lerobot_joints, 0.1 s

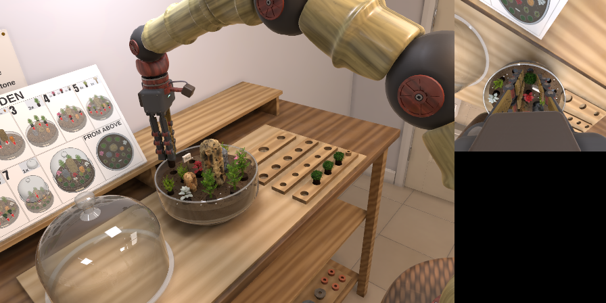R joints 22 40 17 55 1 68 -34, 735 -281 166, 0 1 -100, 20 -98 -1, 30. Torso joints 247. Camera 223 422 644, 38 -77 -51, -92 -39 -9
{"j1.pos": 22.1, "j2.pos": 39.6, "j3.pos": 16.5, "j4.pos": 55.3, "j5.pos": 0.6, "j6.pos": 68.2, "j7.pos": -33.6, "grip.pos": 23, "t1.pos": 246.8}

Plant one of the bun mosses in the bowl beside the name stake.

{"j1.pos": 21.9, "j2.pos": 39.9, "j3.pos": 16.8, "j4.pos": 55.3, "j5.pos": 0.1, "j6.pos": 67.7, "j7.pos": -33.8, "grip.pos": 19, "t1.pos": 246.8}
